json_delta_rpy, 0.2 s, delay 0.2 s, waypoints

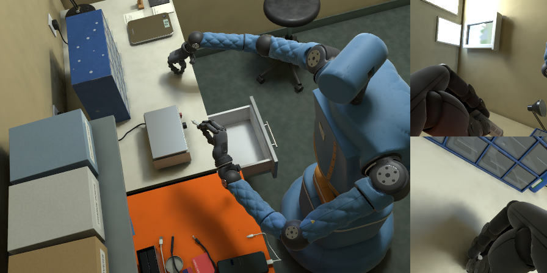R 599 -655 461, 0 0 -100, 92 -40 0, 0, tips 16 36 123, 24 51 124, 6 54 124, -13 40 60. L 569 -180 655, 54 -84 -9, 48 40 -78, 0, tips 17 -39 123, 24 -55 124, 6 -57 124, -13 -51 121. Camera 645 697 1946, -4 -54 -84, -97 23 -10

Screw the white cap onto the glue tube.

{"right": {"position": {"x": -12.0, "y": 18.1, "z": 32.9}, "rotation": {"roll": 1.9, "pitch": 0.0, "yaw": 7.0}, "thumb": {"thumb_x": 1.1, "thumb_y": 4.7, "thumb_z": -1.4}, "index": {"index_x": 0.1, "index_y": -2.1, "index_z": -0.7}, "middle": {"middle_x": 0.0, "middle_y": -1.4, "middle_z": -0.7}, "ring": {"ring_x": 0.0, "ring_y": 1.0, "ring_z": -0.6}}, "left": {"position": {"x": -8.1, "y": 3.1, "z": 2.6}, "rotation": {"roll": -9.7, "pitch": 6.0, "yaw": -1.0}, "thumb": {"thumb_x": 3.0, "thumb_y": -22.6, "thumb_z": -9.4}, "index": {"index_x": -1.0, "index_y": 14.4, "index_z": -6.3}, "middle": {"middle_x": 0.0, "middle_y": 9.2, "middle_z": -4.7}, "ring": {"ring_x": 0.1, "ring_y": -0.4, "ring_z": 0.0}}}
